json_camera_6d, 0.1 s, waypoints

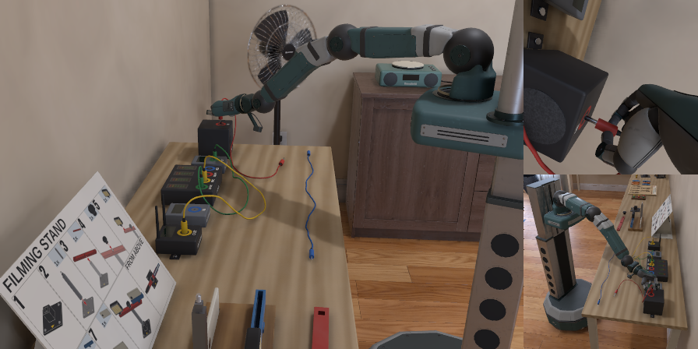R -148 -217 1989, -21 -1 98, -98 2 -21, 2, tips 18 34 106, 18 57 108, 6 45 63. Base. Camera 698, 1 -93 -38
{"arm": {"position": [-0.148, -0.217, 1.989], "rotation": [0.022, 1.000, 0.016, -0.977, 0.025, -0.210], "gripper": 0.002, "thumb": [0.018, 0.034, 0.106], "index": [0.018, 0.057, 0.108], "middle": [0.006, 0.045, 0.063]}, "base": [0.000, 0.000, 0.000]}

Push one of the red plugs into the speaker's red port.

{"arm": {"position": [-0.147, -0.207, 1.993], "rotation": [0.003, 1.000, 0.007, -0.978, 0.004, -0.209], "gripper": 0.000, "thumb": [0.020, 0.050, 0.097], "index": [0.022, 0.041, 0.098], "middle": [0.007, 0.045, 0.062]}, "base": [0.000, 0.000, 0.000]}
